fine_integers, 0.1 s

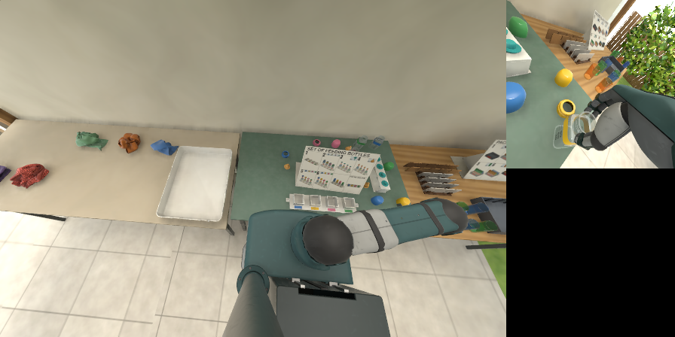R 252 -640 109, 3 0 -100, 23 -97 0, 38, tips 15 19 125, 24 72 125, 6 73 125. Base. Camera 4 179 1077, 46 4 -88, 9 -100 0
25234,-63996,10936,31195,3671,397,3845,1527,1871,12466,2421,7178,12543,607,7254,12486,0,0,0

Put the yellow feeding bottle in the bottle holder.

25225,-63968,11086,31071,4265,-40,3725,1523,1864,12467,2422,7176,12543,610,7173,12485,-3,0,-2
